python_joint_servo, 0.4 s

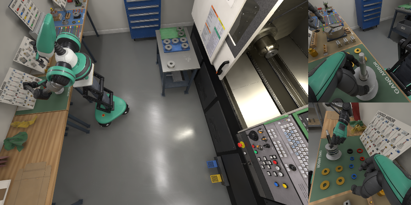R joints 54 49 -51 57 112 -85 -47, 486 -301 196, -41 29 -86, 58 81 0, 28, tips 15 17 124, 15 77 125, 6 44 74, -10 40 66, -21 39 59. L joints 61 12 -76 52 109 -83 -56, 406 -16 123, -50 7 -87, 14 99 0, 40, tips 15 -9 125, 15 -84 126, 6 -44 74, -10 -41 66, -21 -39 59. Torso joints 429. Base. Camera -684 943 1361, -4 -43 -90, -99 13 -2
right.servo_j([0.942, 0.859, -0.894, 0.992, 1.958, -1.485, -0.829])
right.gripper.move(0.028)
right.move_thumb(0.015, 0.017, 0.124)
right.move_index(0.015, 0.077, 0.125)
right.move_middle(0.006, 0.044, 0.074)
right.move_ring(-0.010, 0.040, 0.066)
right.move_little(-0.021, 0.039, 0.059)
left.servo_j([1.058, 0.210, -1.327, 0.913, 1.904, -1.453, -0.979])
left.gripper.move(0.040)
left.move_thumb(0.015, -0.009, 0.125)
left.move_index(0.015, -0.084, 0.126)
left.move_middle(0.006, -0.044, 0.074)
left.move_ring(-0.010, -0.041, 0.066)
left.move_little(-0.021, -0.039, 0.059)
torso.move(0.429)
base.move(0.000, 0.000, 0.000)

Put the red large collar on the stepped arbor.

right.servo_j([0.940, 0.861, -0.893, 0.999, 1.958, -1.483, -0.825])
left.servo_j([1.137, 0.010, -1.270, 0.464, 1.909, -1.483, -1.076])
left.gripper.move(0.046)
left.move_thumb(0.015, -0.005, 0.125)
left.move_index(0.015, -0.089, 0.126)
left.move_little(-0.021, -0.039, 0.060)
